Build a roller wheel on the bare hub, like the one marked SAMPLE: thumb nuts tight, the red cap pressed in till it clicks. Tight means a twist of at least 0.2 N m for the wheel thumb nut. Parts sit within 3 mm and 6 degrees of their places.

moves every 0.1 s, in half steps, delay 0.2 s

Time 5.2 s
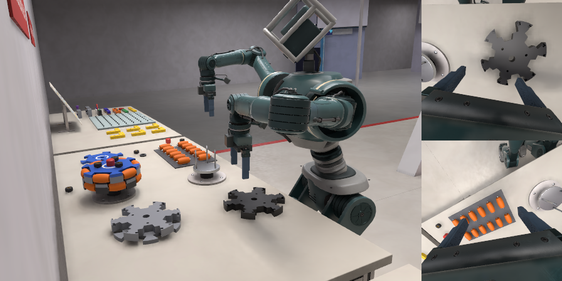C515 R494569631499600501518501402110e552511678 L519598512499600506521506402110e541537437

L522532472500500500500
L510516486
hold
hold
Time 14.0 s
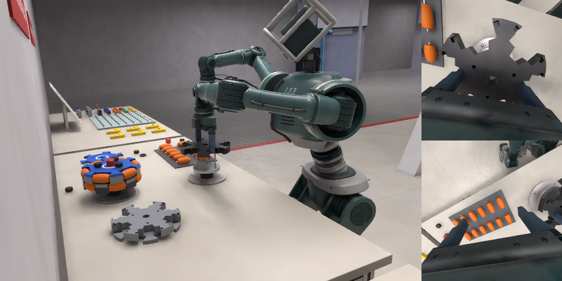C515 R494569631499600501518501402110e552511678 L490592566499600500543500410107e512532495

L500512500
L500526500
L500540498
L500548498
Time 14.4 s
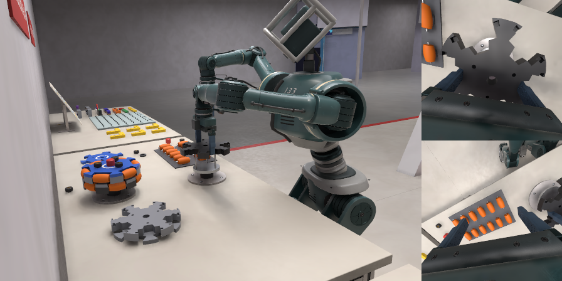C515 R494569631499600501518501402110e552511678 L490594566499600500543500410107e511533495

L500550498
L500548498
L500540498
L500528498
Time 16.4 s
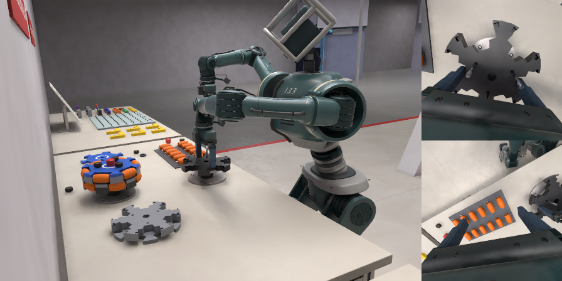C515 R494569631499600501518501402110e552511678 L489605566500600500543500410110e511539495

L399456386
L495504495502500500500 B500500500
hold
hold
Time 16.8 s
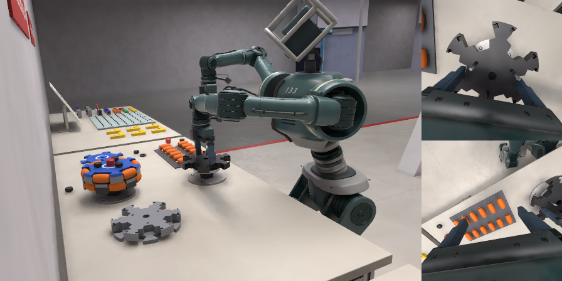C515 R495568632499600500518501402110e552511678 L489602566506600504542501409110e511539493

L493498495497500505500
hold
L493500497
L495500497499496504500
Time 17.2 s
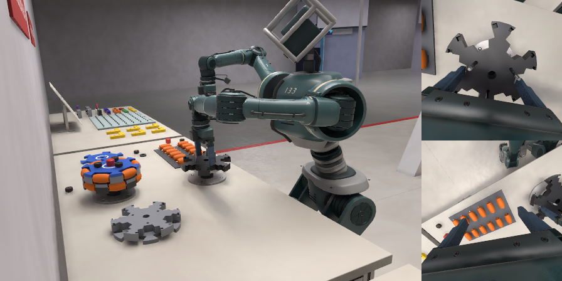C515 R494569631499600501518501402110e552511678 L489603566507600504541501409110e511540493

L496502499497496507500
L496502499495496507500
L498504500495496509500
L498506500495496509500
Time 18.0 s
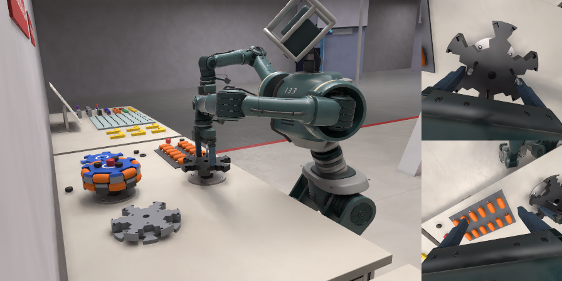C515 R494569631499600501518501402110e552511678 L489604566500600500543500409110e511538495

L500492500
L500482500
L500474500
L502468502
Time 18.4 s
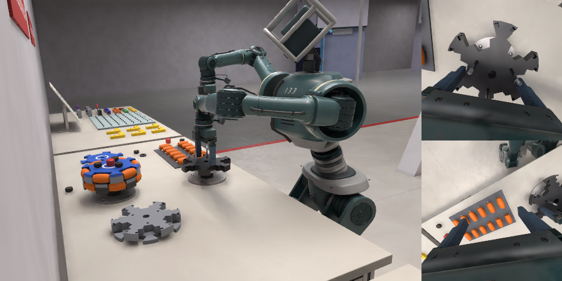C515 R494569631499600501518501402110e552511678 L489603566499600499544500410110e511538495

L502460502
L500460500
L500466500
L500478500
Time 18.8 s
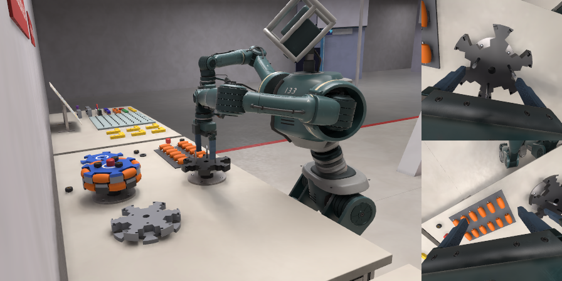C515 R494569631499600501518501402110e552511678 L490596566499600499544500410110e511534495

hold
hold
hold
hold
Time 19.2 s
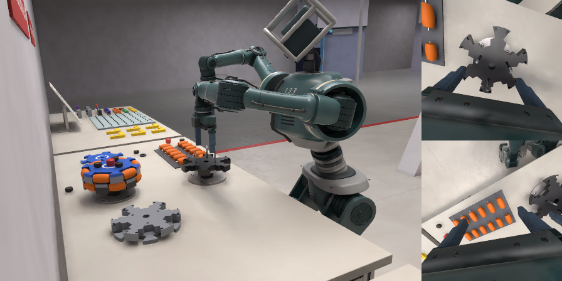C515 R494569631499600501518501402110e552511678 L489591566499600499544500410110e512532495

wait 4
R491514493500498500460 L499486492
R479530483500498500460 L495474479
R461552470500492500460 L484466448
R447570460500486500460 L476468421
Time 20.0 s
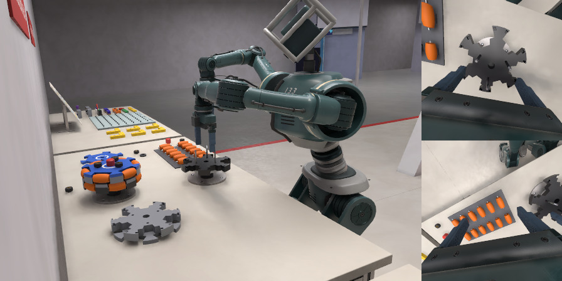C515 R493571630499600501519501402103e552511678 L489590565499600499544500410110e512532494

R440580455500482500460 L469472404e518484422
R438582453498480500462 L468478400
R438582453498480500500 L468484398
R438582453498482500500 L470490397
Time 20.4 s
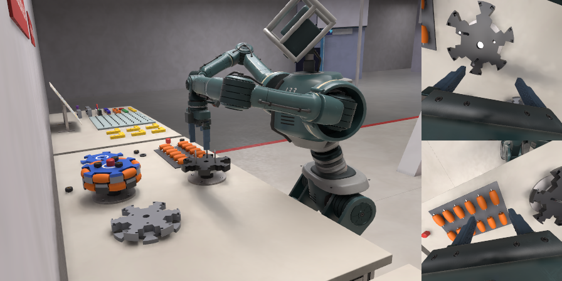C515 R482585622500600501529501404067e537507671 L484583548499600500544500410110e514528482

R440580455498484502500 L470492395
R445574458498486502500 L468492396
R459554470 L468492396
R473532482 L468494398
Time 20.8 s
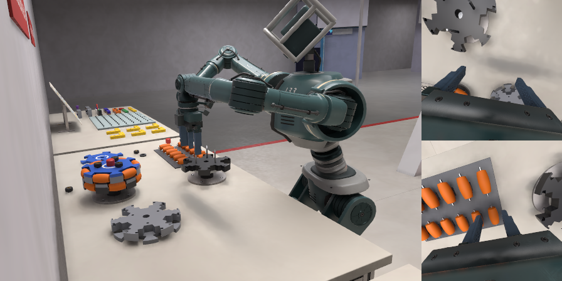C515 R469603612501600501541500409042e518510658 L477581526499600500544500410110e520529466

R487514492 L470496397
R495504497 L470498397e530502459
L468498400500500502500
L472498409
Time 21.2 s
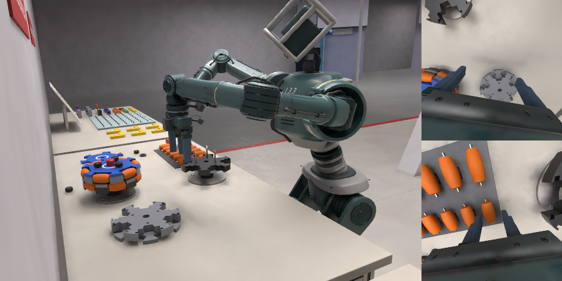C515 R464609608500600500543500410042e510514652 L471580504500600499544500410110e526531455

L480500434
L488500461
L493498483
hold
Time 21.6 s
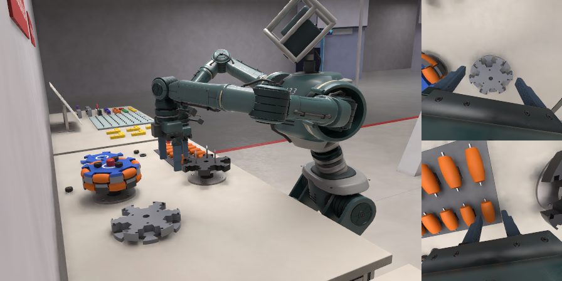C515 R464609608500600500543500410042e510514652 L466580487499600500544500410110e530532449

L500500500
hold
R500502502
R499510506
R498520510
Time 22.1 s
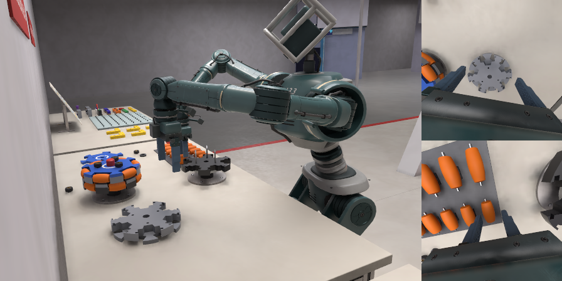C515 R464609608500600500543500410042e510514652 L465580486499600500544500410110e530532449

R498528510
R497534507
R498530502
R500522500
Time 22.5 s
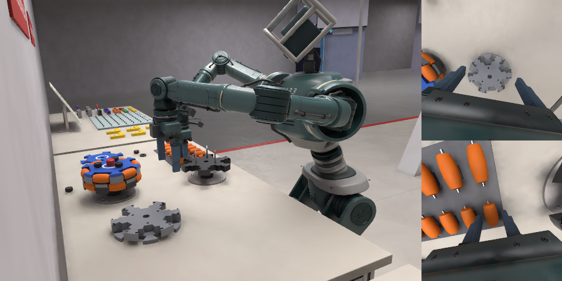C515 R464613610500600500543500410042e509515652 L465580486499600500544500410110e530532449

hold
R500504500
hold
R500500500500500500460
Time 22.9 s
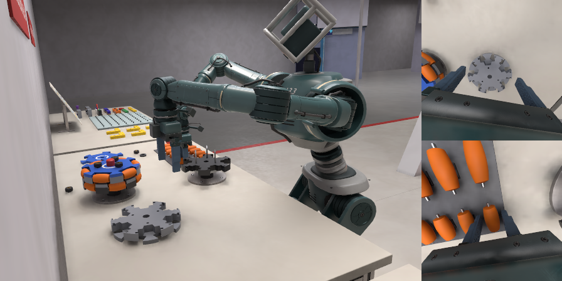C515 R464617610500600500543500410042e508518652 L465580486499600500544500410110e530532449

R500500500500500500460
R500500500500500500460
R500500500500500500467
hold
hold
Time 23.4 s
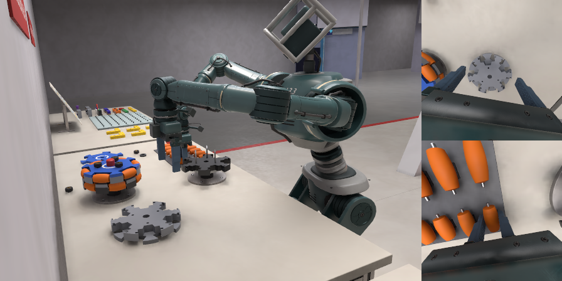C515 R464617610500600500543500410028e508518652 L465580486499600500544500410110e530532449

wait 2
R500482500
R500460498
R501428496
R503406493
R506394489
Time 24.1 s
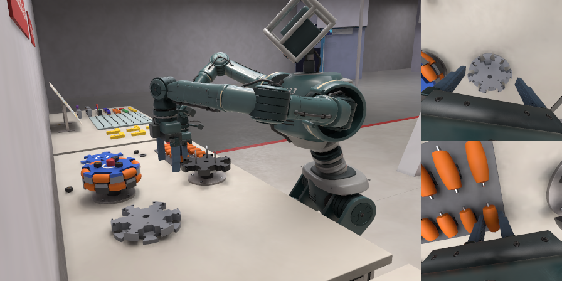C515 R464613610500600500543500410028e509516652 L465580486499600500544500410110e530532449

R509392482e530470511
R512392476e526474508
R516396471e522472499
R518400463e516478496
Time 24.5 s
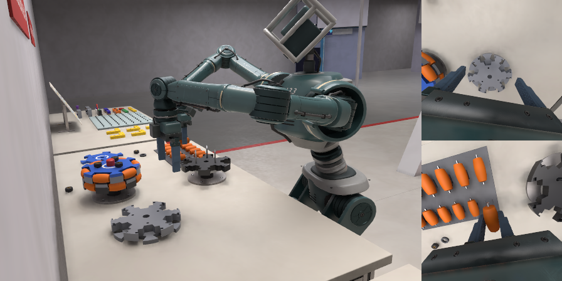C515 R465592608500600500543500410028e516508655 L465580486499600500544500410110e530532449

R523402454e509480491
R530408445e502482486
R535416438e495486479
R540430429e487488472
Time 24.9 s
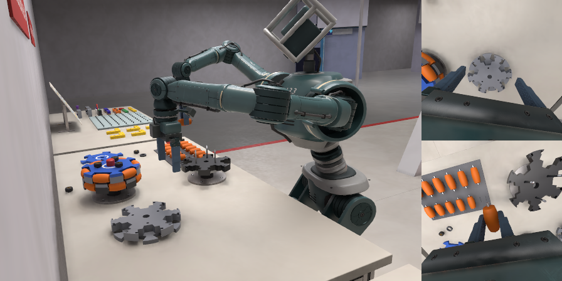C515 R469570600500600500543500409028e520503655 L465580486499600500544500410110e530532449

R542442421e482490462
R547458412e480486452
R549476411500498498500e474492451
R542494429e470506462
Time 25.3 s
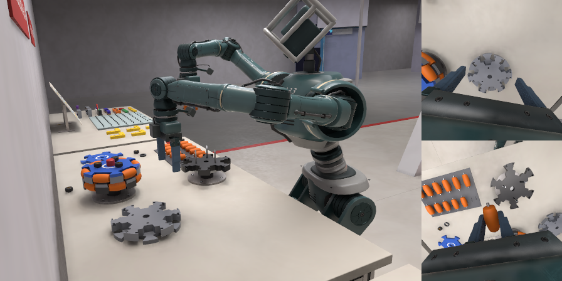C515 R477554585500600500542500409028e518500649 L465580486499600499544500410110e530532449

R528508449e460532478
R522516462e439570485
R514512472e435588488
R504506487498502500500e463558494
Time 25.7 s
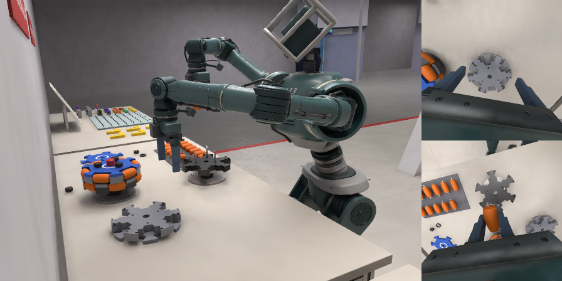C515 R486552570500600500543500410028e511502640 L465580486499600500544500410110e530532449

Re488520498
hold
hold
hold
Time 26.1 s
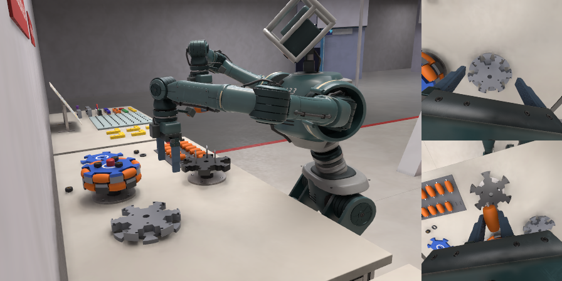C515 R488554566500600500542500409028e503514639 L465580486499600500544500410110e530531449

R498510510e507494509
R491522522e516490522
R485550537e522492535
R481574547e525498541
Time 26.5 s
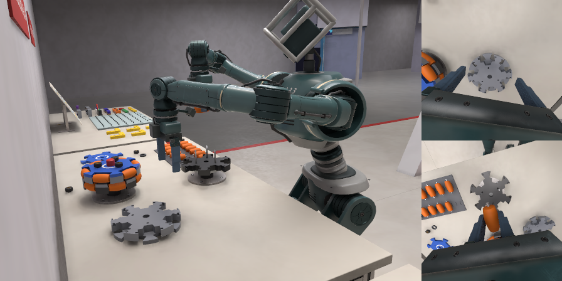C515 R488554567500600500542500409028e503513640 L465580486499600500544500410110e530531449

R482590551e520504539
R483594549e513514534
R484598543e506518525
R485600537e500520516
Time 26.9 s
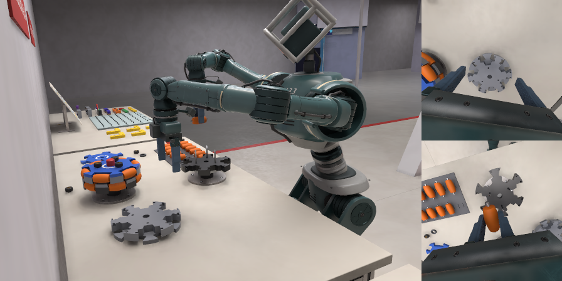C515 R484569576500600500543499410028e508513648 L465580486499600500544500410110e530532449

R489598530e495522509
R493590521e494512499
R496564513
R499536504
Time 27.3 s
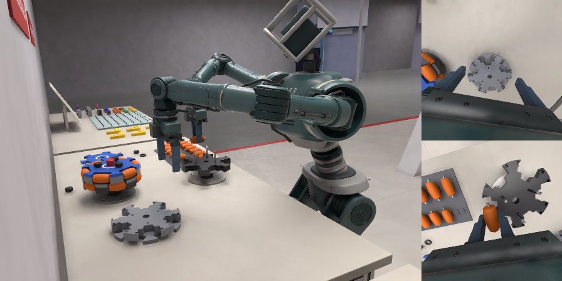C515 R481590584500600500543500410028e508517652 L465580486499600500544500410110e530532449

R500516502502500500500
hold
hold
hold
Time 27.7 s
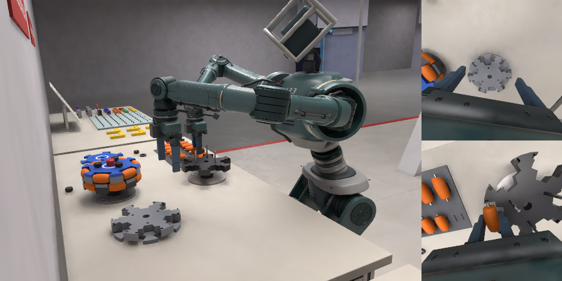C515 R480600586500600500543500410028e507519651 L465580486499600500544500410110e530532449

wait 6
R498510500
R498518502500498502500
R498524502
R498524502
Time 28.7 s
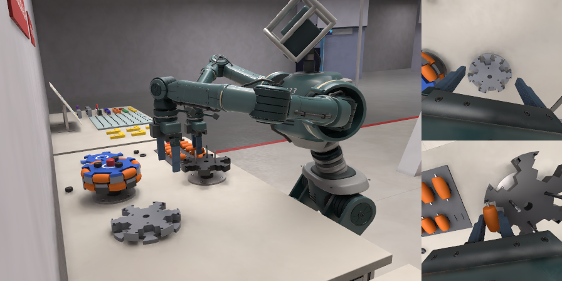C515 R480600586500600501543500410028e506519650 L465580486499600500544500410110e530532449

R500522500
R500516500
R500508500
hold
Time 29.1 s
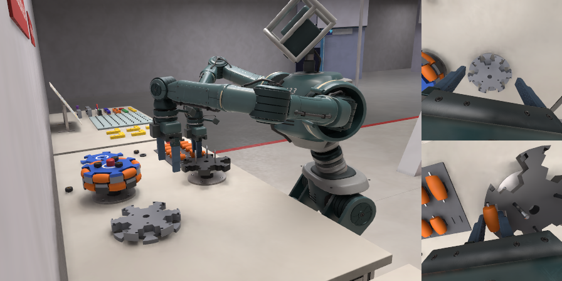C515 R480605586499600501543501410028e505520650 L465580486499600500544500410110e530532449

hold
R500500500500500500514
R500500500500500500509
hold
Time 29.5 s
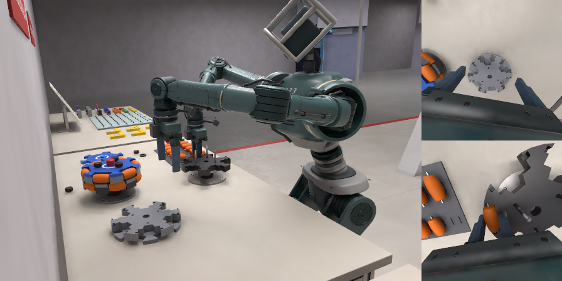C515 R480606586499600501544501410028e505521650 L465580486499600500544500410110e530532449

hold
R500492500
R500478500
R501466506
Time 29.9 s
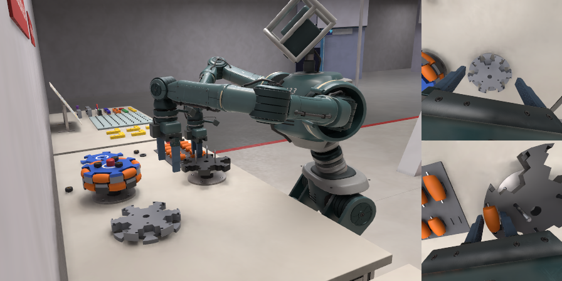C515 R480606586499600501544501410037e505521650 L465580486499600500544500410110e530532449

R500458516
R504456538500500500505
R506456566
R507458586e563494567
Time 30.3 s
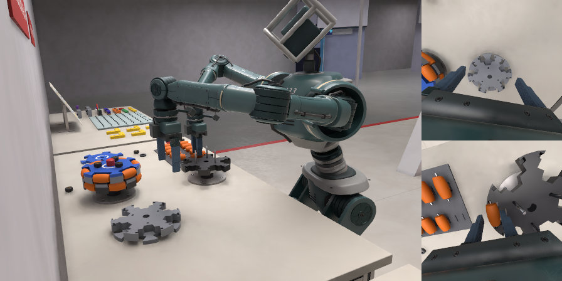C515 R480600588499600501544501410037e507518652 L465580486499600500544500410110e530532449

R508460592500500498500
R508462590
R510468588
R507476574
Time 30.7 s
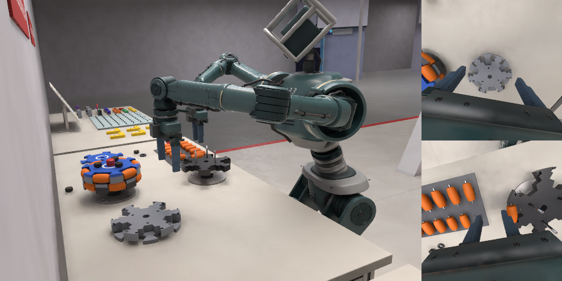C515 R481591604499600500544500410042e520518666 L465580486499600500544500410110e530532449

R506486550
R502492526
hold
R498500502500500500500
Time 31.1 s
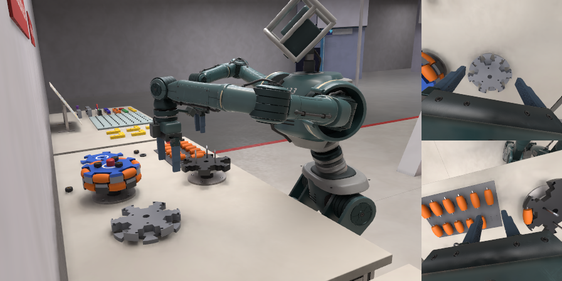C515 R483585619500600500544500410042e531524676 L465580486499600500544500410110e530532449

hold
hold
hold
R500500502
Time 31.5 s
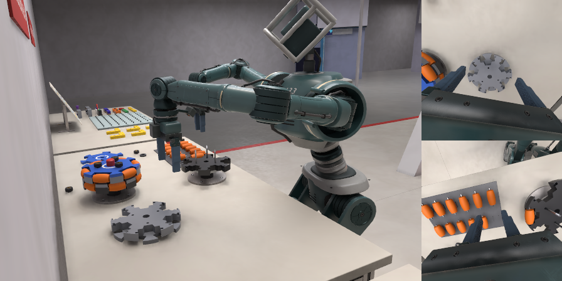C515 R483585620500600500544500410042e532524677 L465580486499600500544500410110e530532449

R501498506
R502498510500504502500
R500498514502506502500
R500498516502506500500e511496504
R501496520500506500500e517492505
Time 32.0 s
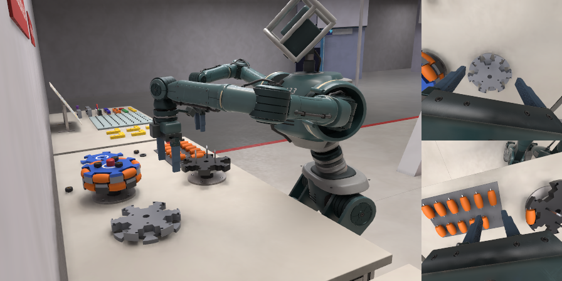C515 R483585621499600500543500410042e533525678 L465580486499600500544500410110e530532449

R501496522500506502500e522494509
R504496526500508502500e522502511
R504498528500510502500e522506511
R504498528500510500500e522506511
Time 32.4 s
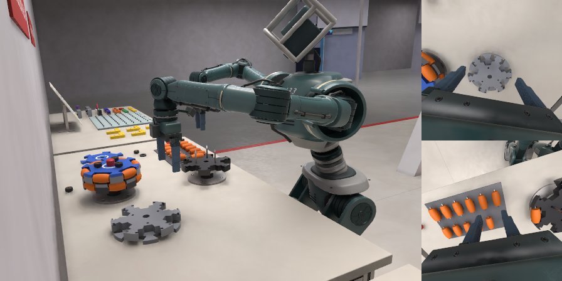C515 R484584626499600501538501408042e536524679 L465580486499600500544500410110e530532449

R507498529500510500500e524506510
R509500529500510500500e526508512
R508502527498510500500e526510512
R510504525498510500500e524516512
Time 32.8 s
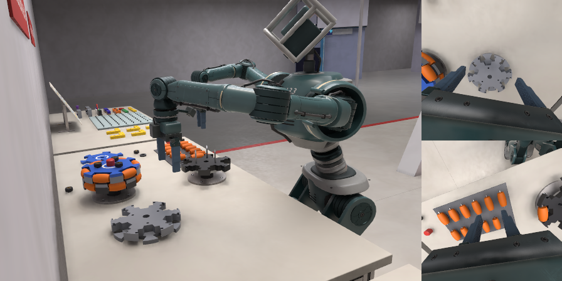C515 R485584632498600500532501405042e541526682 L465580486499600500544500410110e530532449

R510506523496510501500e524520512
R511508519496510499500e520524511
R510508515494508499500e520522509
R510510511494508499500e520522509
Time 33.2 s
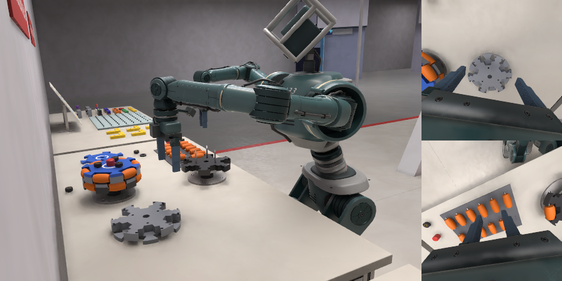C515 R487584637498600498524499403042e547530684 L465580486499600500544500410110e530531449

R509512505494506499500e513526508
R508514501493504497500e507532507
R505514495493502497500e503532506
R505514491494500499500e501532504
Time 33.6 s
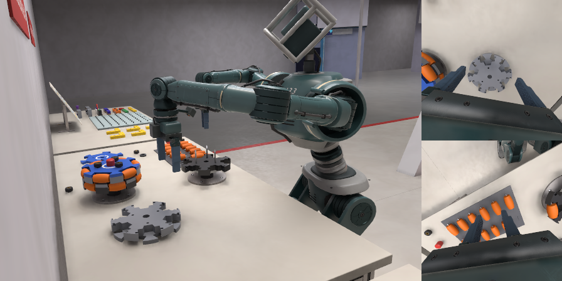C515 R489587639498600494519494402042e551535686 L465580486499600500544500410110e530532449

R504514485494498499500e496532503
R501512482494498499500e490532504
R501512478493496497500
R498510476494494499500
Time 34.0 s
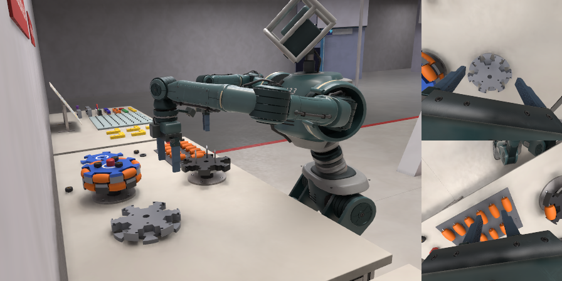C515 R490589637499599489518489402042e551542687 L465580486499600500544500410110e530532449

R498510474496492499500e483524495
R498506472498492498500e477520494 Le500498502
R496504472500490498500e474514492 Le500500502
R494500473500490500500e472510492
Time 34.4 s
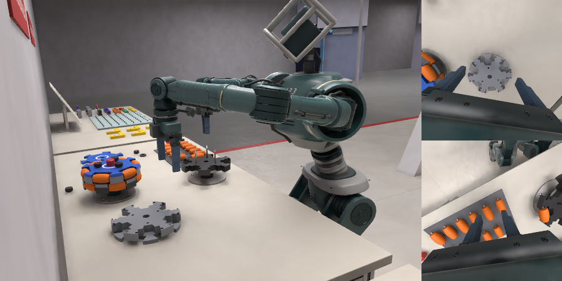C515 R490592632501599484522485404042e548547687 L465580486499600500544500410110e530532449

R496500472502490502500e470504492
R496500476504490501500e472500492
R495498481504490501500e474496492
R495496481504490501500e474496492
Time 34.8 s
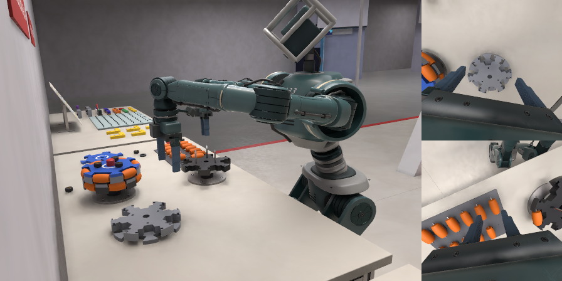C515 R489592627503599485529485405042e542550685 L465580486499600500544500410110e530531449

R495494483504490501500e476492492 Le500500502
R496494486506492501500e476492492
R495492491507494503500e479490493
R495494493507494503500e483486493 Le500498500
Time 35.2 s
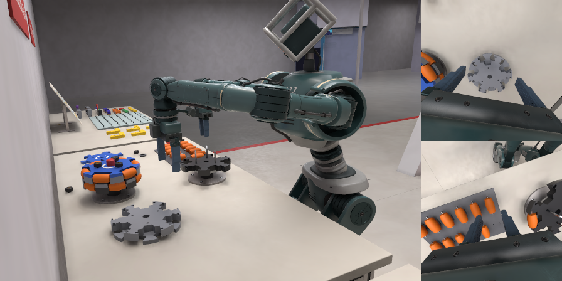C515 R488592623503599489536489407042e537549683 L465580486499600500544500410110e530531449

R495494495506494501500e486484490
R495494495506494501500
R497494496506496501500e489488492
R498494498507496503500
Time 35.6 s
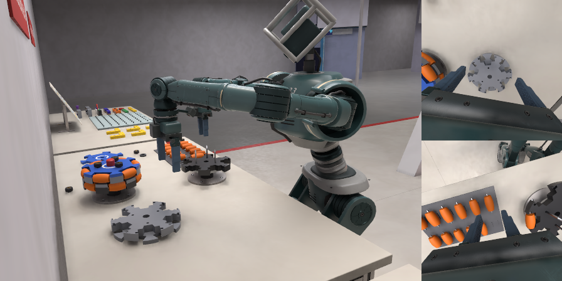C515 R487590621502600494540494409042e533546681 L465580486499600500544500410110e530531449

R498494498
R498496498504498501500e493490495
Re495488497
R498498500502498502500
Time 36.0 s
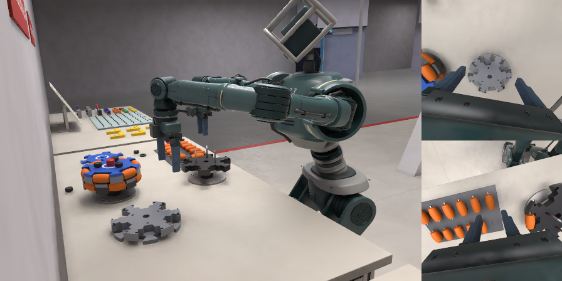C515 R486589620500600498543498410042e531544680 L465580486499600500544500410110e530531449

hold
hold
hold
R500520500
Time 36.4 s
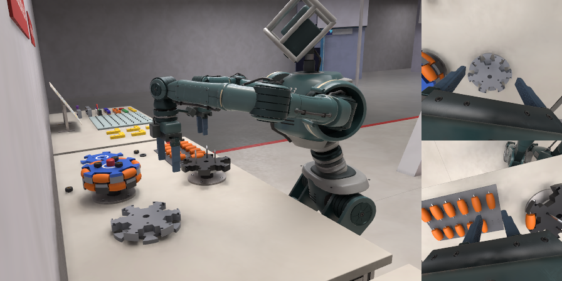C515 R486588620500600500544500410042e531543680 L465580486499600500544500410110e530531449

R502544500
R502574500500502498500
R500592500
R500578500
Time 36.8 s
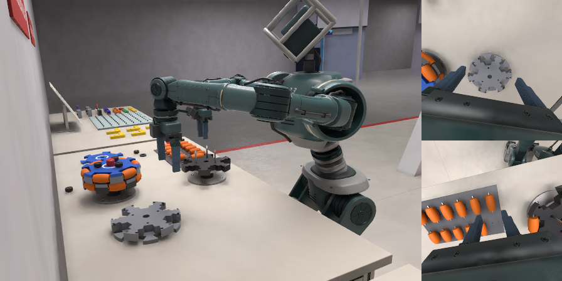C515 R486595620500600500544500410042e531544680 L465580486499600500544500410110e530531449

R500550500500500500500
R500522500
hold
hold
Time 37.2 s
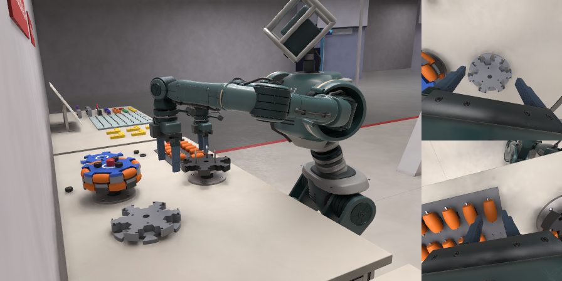C515 R486609620501600500543500410042e530547680 L465580486499600500544500410110e530531449

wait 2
R500508502500502500500
R501518504
R501530506500502500500
R501534504
